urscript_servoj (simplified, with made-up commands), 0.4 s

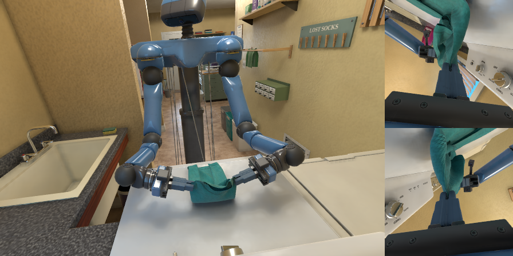R joints 9 28 76 77 -93 -60, 633 -88 1049, 17 96 -23, -93 23 27, 3. L joints 8 30 73 77 -93 -61, 637 77 1051, 13 -96 -23, 95 19 -26, 3. Torso joints 695. Base. Camera 1113 -103 1478, -91 7 -40, 11 99 -7
right: servoj([0.1657, 0.4912, 1.3328, 1.3435, -1.6146, -1.0438])
right: rq_move(246)
left: servoj([0.1441, 0.5317, 1.2720, 1.3496, -1.6312, -1.0723])
left: rq_move(247)
set_torso([0.695])
set_base([0.000, 0.000, 0.0000])

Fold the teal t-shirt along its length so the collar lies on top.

right: servoj([0.1823, 0.4367, 1.4221, 1.4543, -1.6530, -1.2460])
right: rq_move(252)
left: servoj([0.1625, 0.4633, 1.3851, 1.4555, -1.6623, -1.2579])
left: rq_move(251)
